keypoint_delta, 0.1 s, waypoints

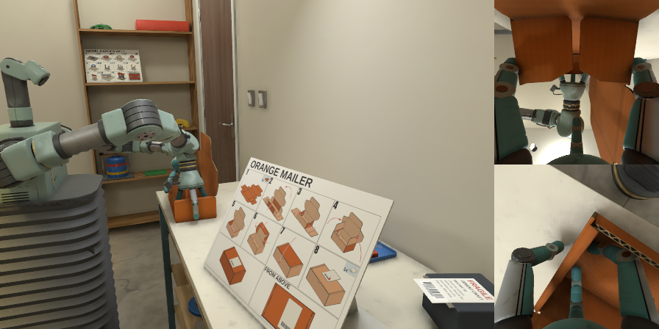R -189 431 1121, 11 97 -19, -28 22 93, 44, tips 0 -31 147, 24 14 145, -28 16 146. L -240 357 1301, 31 34 -89, 76 47 45, 142, tips 0 88 144, 78 -46 142, -68 -39 147. Base. Camera 451, 0 23 97, 100 2 0

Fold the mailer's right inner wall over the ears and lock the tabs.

R500503499502498489494503516t500500500i512507503m496503501 L500500499498496498503503503t500495502i495505503m501500501 B500500500
